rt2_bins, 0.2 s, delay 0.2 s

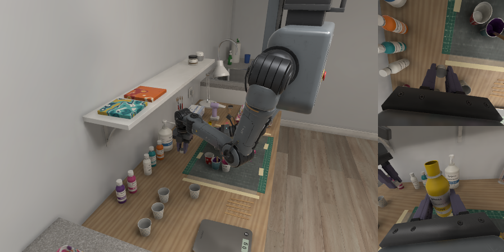R 418 -195 174, 92 32 -24, 34 -94 4, 42. L 472 19 170, 9 -9 -99, -99 -8 -9, 26. Base. Camera -100 968 888, 43 -77 -46, -87 -49 0

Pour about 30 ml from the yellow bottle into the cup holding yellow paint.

0 115 113 127 145 144 112 150 132 145 105 135 134 117 194 128 128 128
